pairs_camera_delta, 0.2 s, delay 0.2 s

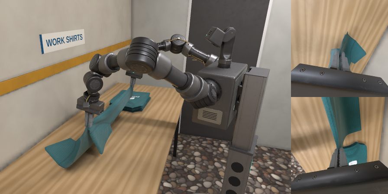R -95 -78 1602, -20 90 39, -94 -28 16, 4. L -258 123 1031, -18 90 38, -95 -27 18, 5. Base. Camera 749, 3 -93 -35

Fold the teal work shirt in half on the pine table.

R: position x=+28 y=+29 z=+3 rotation rx=+0.7 ry=-1.3 rz=+3.7 grip=-3 | L: position x=+28 y=+33 z=+3 rotation rx=+1.1 ry=-1.5 rz=+3.8 grip=+1
